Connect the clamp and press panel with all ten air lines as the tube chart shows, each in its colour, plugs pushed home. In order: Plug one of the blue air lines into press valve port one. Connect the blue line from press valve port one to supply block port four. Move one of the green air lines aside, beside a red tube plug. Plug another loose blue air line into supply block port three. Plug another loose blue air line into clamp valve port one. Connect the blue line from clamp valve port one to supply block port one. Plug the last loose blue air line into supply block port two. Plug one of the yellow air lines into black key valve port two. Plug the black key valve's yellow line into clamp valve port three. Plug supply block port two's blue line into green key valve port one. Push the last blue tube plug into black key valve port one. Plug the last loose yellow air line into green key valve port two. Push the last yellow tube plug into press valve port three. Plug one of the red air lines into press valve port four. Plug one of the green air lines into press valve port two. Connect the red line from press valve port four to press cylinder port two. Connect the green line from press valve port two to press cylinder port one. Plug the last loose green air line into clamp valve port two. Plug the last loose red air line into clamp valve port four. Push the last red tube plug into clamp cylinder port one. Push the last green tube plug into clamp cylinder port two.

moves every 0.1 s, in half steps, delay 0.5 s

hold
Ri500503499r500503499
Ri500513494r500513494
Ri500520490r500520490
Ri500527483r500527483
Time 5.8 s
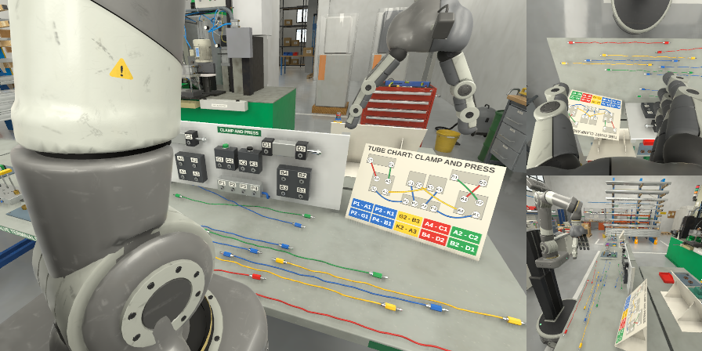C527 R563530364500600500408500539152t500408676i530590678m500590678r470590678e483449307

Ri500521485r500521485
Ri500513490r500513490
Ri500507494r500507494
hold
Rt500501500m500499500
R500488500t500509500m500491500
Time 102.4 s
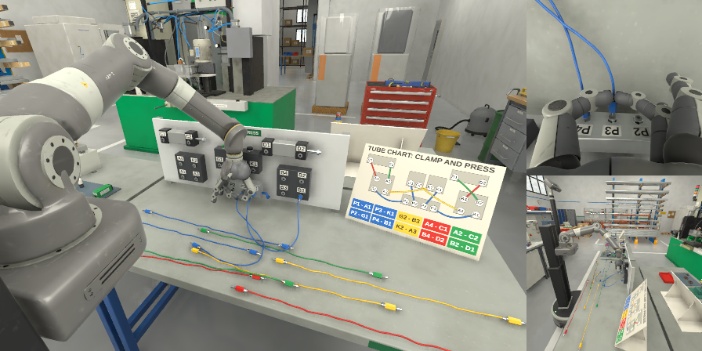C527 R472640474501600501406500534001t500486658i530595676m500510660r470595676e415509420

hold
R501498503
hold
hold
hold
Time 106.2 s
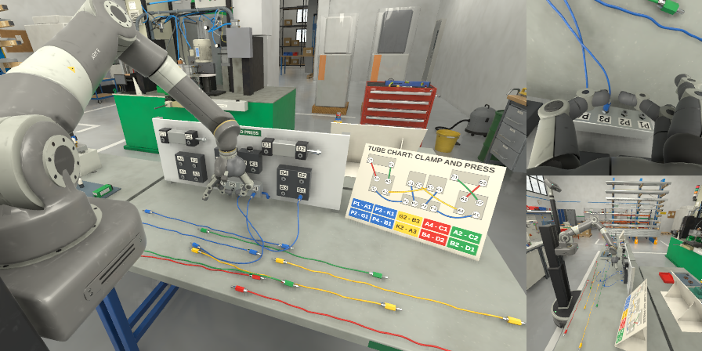C527 R469629464502599513401501511013t500481658i530609669m500517661r470609669e413492413

R485504439492438498500
R484506438492438498500
R480508434492438498500
R479508426495440497500
R478508421496444495500
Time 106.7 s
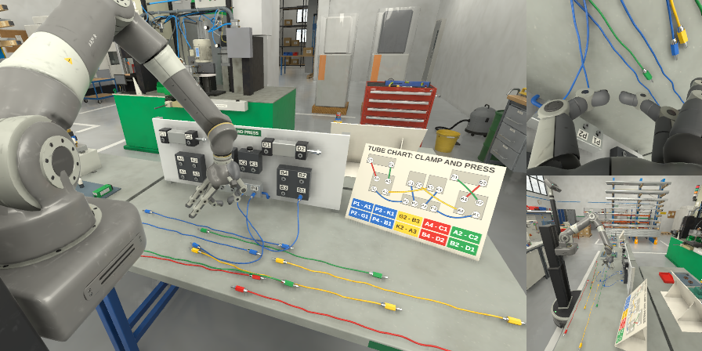C527 R463628446496600506412499453014t500480658i530624658m500518661r470624657e417482408

R479512424497460498500
R481516432498478499500
R487522452498492499500e533496497
R493526470e530508504
R497520486
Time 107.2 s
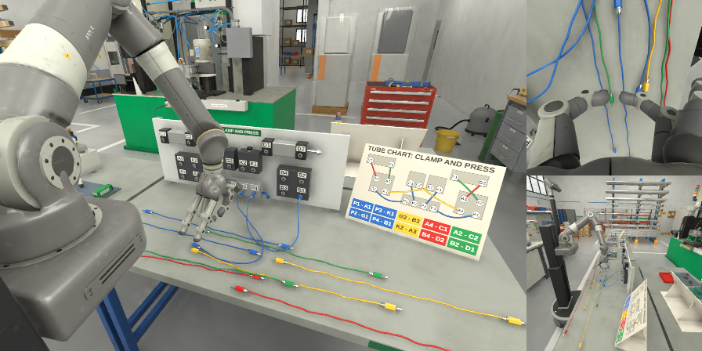C527 R458630427498600499452498412014t500480658i530624657m500518661r470625657e418476404

R498510496
hold
hold
hold
hold
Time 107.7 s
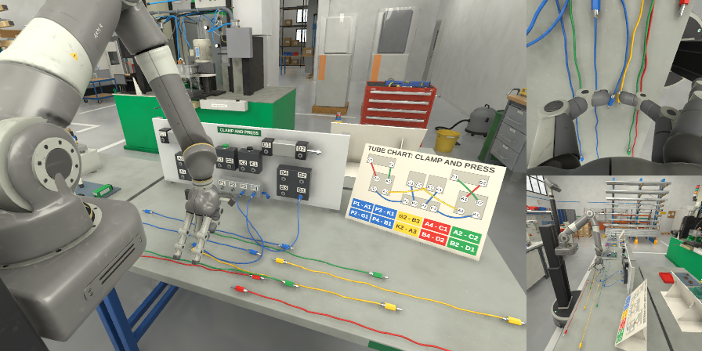C527 R454635414500600497466497406014t500480658i530624657m500518661r470625657e425473402

hold
R491474506
R481452516
R453458535
R431478551
R422492562
R419498563
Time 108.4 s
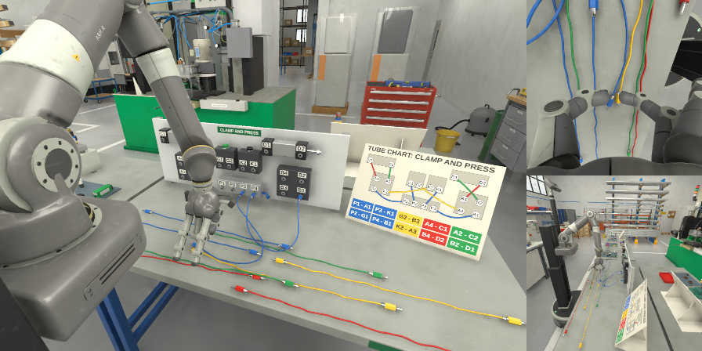C527 R454636413500600497466497406014t500480658i530624657m500518661r470625657e425474402

R419500563
R418502565
R419504563
R419504563
R417504562501500503500
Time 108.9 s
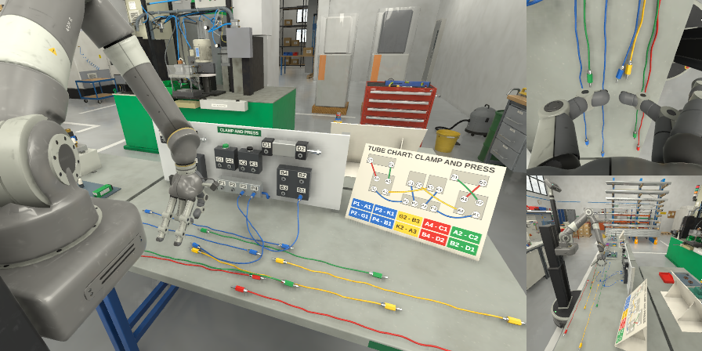C527 R438628426500600497466497406014t500480658i530624657m500518661r470625657e406470399

R419506563
R419506563
R419506563
R419506563
R425508562
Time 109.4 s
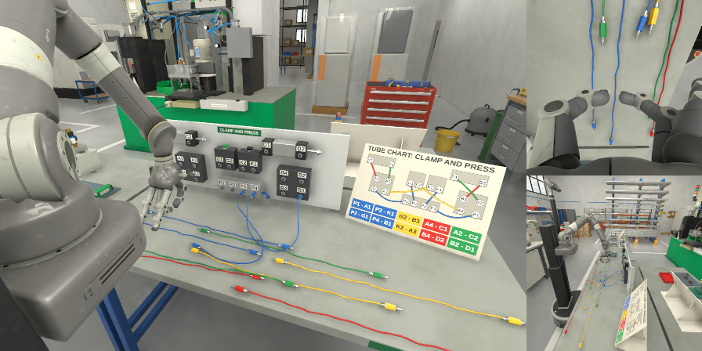C527 R415629444500600496466496406014t500480658i530624657m500518661r470625657e388477399

R432510554
R441512546
R459520533
R476526520
R489518507
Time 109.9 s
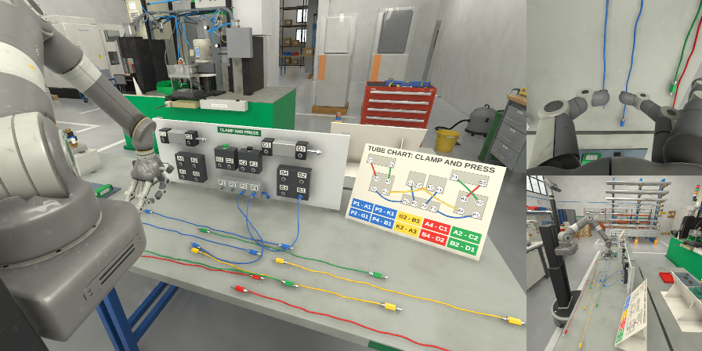C527 R395630459499600496466496406014t500480658i530624657m500518661r470625657e376487400

R496506502
hold
R503500499
hold
hold
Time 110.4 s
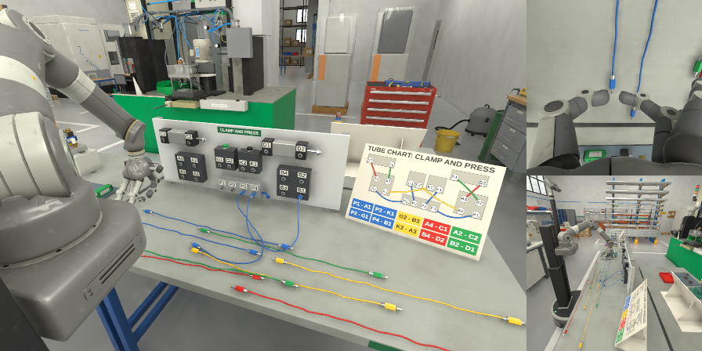C527 R381636471499600496466496406014t500480658i530624657m500518661r470625657e370498402

hold
R507516497
R512534496e509516512
R512546496500498500500e509524515
R508548498e505530515
R504546498e502532513
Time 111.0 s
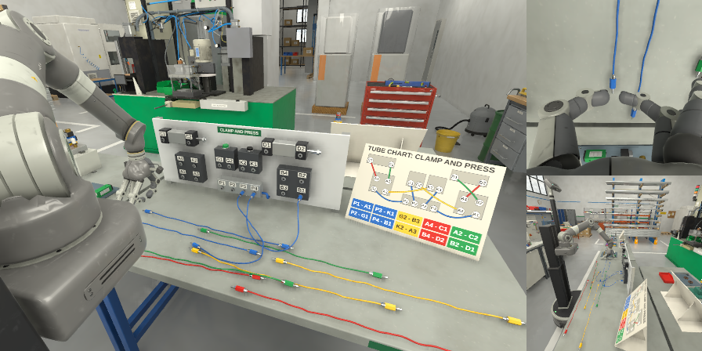C527 R381636471499600497466496406014t500480658i530624657m500518661r470625657e370498403

R501540498e501528510
R501530498e500522507
R500520500e500516504
R500510500e501508503
R500504500e502502501
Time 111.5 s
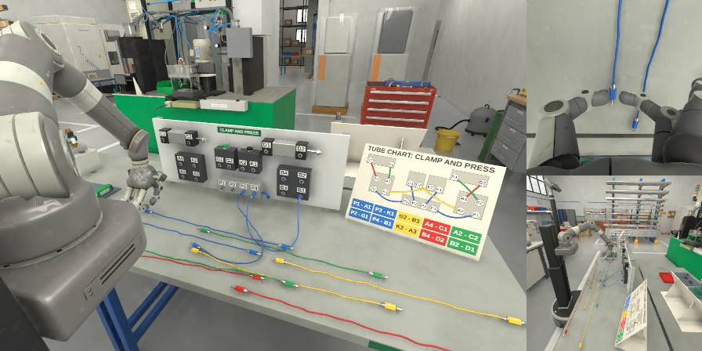C527 R383645470499600496467496406014t500480658i530624657m500518661r470625657e372504406

Re502500501
R500502500
hold
hold
hold
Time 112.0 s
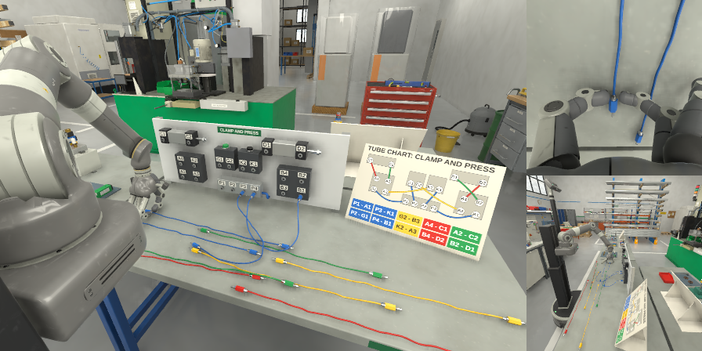C527 R383653470499600497467496406014t500481658i530624657m500518661r470625657e372509408

R500498500t500504500m500494499
hold
R500498500t500505500m500495500
R500496500t500504500m500495500
R500490500t500501499i500499501m500496498
R500480500t500504496i500494505m500490493r500497503
R500466500t500503497i500493506m500493495r500495505
R499452497t500506497i500492506m500491496r500494505
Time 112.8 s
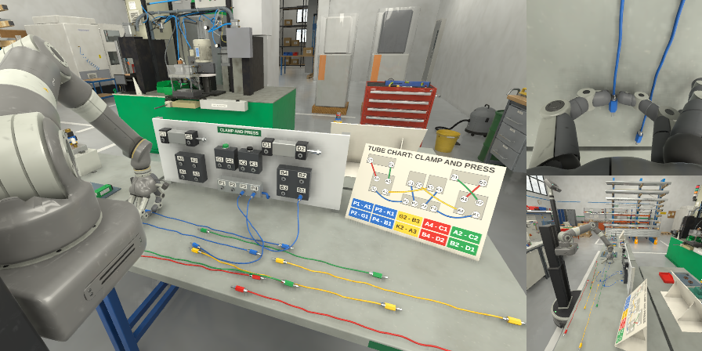C527 R383653470499600497467496406007t500483658i530624657m500514660r470625657e372509408

R493434489t500507497i500492506r500495504
R485420479500502500500i500493505m500490495r500497502
R475416464500512500500t500507496i500494504m500489494
R468418450498520499500t500508496i500495503m500488493r500501499
R463420442499526497500
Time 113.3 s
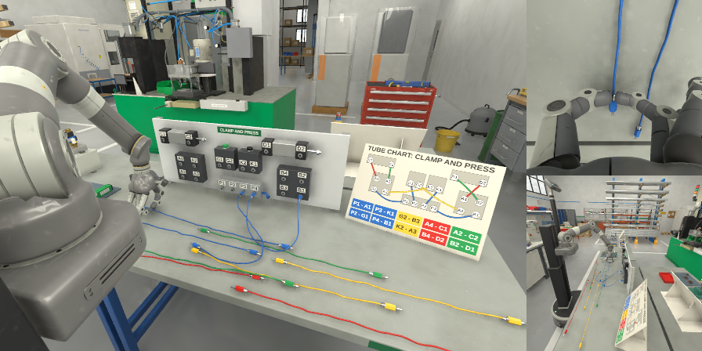C527 R383649470499600497467497406003t500484658i530621660m500511659r470623659e372506407

R459424440499530497500t500508495i500497502m500486492r500503498
R458426439498532499500t500509495i500497502r500503498
R455428440498536499500i500496502m500485491r500502498
R451428442498538499500
R447426449500540500500t500510494i500497502m500483490r500499500
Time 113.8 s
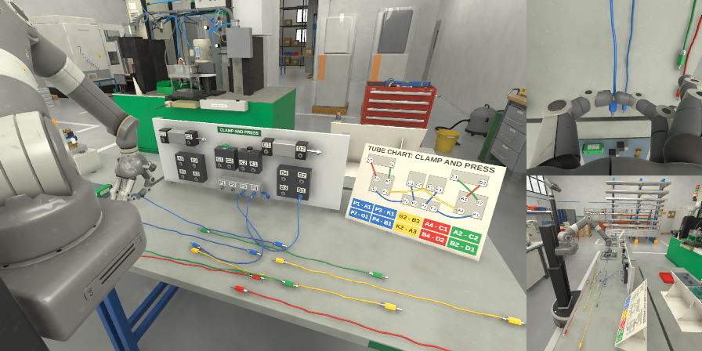C527 R378627462498600498459497409002t500486658i530610668m500511660r470611668e368488395

R440426461498542499500t500511494i500498502r500495503
R433430475498542499500i500497502m500482489r500492505
R426440502499542497500t500512493i500497502m500481488r500492505
R434454527499544497500i500497501r500493504
R480492556498544499500i500497501m500480487r500495503
